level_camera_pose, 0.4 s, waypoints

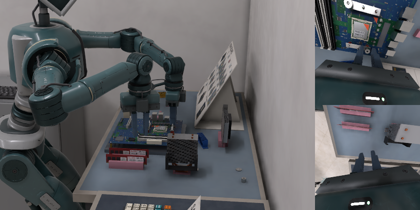R -50 553 1340, 0 100 0, 97 0 22, 21. L 60 645 1674, 0 100 0, 13 0 99, 22. Base. Camera 708, 0 33 94, 100 0 0
R488638585500600500597500522021 L515661669500600500513500599022 B500500500

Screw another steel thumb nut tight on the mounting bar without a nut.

L515661668500600500429500571022
